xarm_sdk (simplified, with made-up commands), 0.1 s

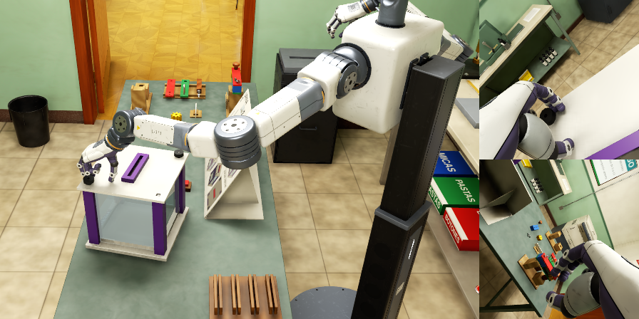R 430 -382 422, 42 -10 -90, 52 84 15, 22, tips 15 28 124, 24 65 125, 6 66 125, -10 41 66, -21 39 59. L 505 650 241, 1 -1 -100, -86 -51 0, 46, tips 14 -19 124, 23 -77 125, 10 -83 126, -10 -40 66, -21 -39 60. Base. Camera -588 1364 1134, 54 -64 -54, -75 -66 5
right.set_servo_cartesian([430.3, -382.4, 422.1, 170.5, 23.9, 144.3])
right.set_gripper_position(195)
right.move_thumb(14.9, 28.3, 124.4)
right.move_index(23.9, 65.2, 125.2)
right.move_middle(6.0, 65.6, 124.9)
right.move_ring(-10.0, 40.7, 65.8)
right.move_little(-21.5, 39.3, 59.2)
left.set_servo_cartesian([504.6, 649.5, 241.2, -179.8, -0.5, -59.6])
left.set_gripper_position(407)
left.move_thumb(14.2, -18.8, 124.0)
left.move_index(23.4, -76.6, 125.4)
left.move_middle(9.9, -83.0, 125.8)
left.move_ring(-9.7, -39.9, 65.6)
left.move_little(-21.4, -38.9, 59.7)
base.move(0.0, 0.0, 0.0)

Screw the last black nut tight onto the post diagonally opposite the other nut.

right.set_servo_cartesian([428.7, -380.2, 423.8, 170.6, 24.1, 144.3])
right.set_gripper_position(197)
right.move_thumb(14.6, 27.5, 124.6)
right.move_index(23.9, 65.1, 125.2)
right.move_middle(5.9, 66.3, 124.9)
right.move_ring(-10.0, 40.6, 65.3)
right.move_little(-21.2, 39.3, 59.2)
left.set_servo_cartesian([499.5, 655.2, 239.2, -180.1, -0.2, -59.1])
left.set_gripper_position(390)
left.move_thumb(14.5, -17.5, 124.0)
left.move_index(23.4, -76.6, 125.3)
left.move_middle(6.9, -74.0, 124.8)
left.move_ring(-9.7, -39.9, 65.7)
left.move_little(-21.2, -38.9, 59.8)
base.move(-0.1, 0.1, 0.0)
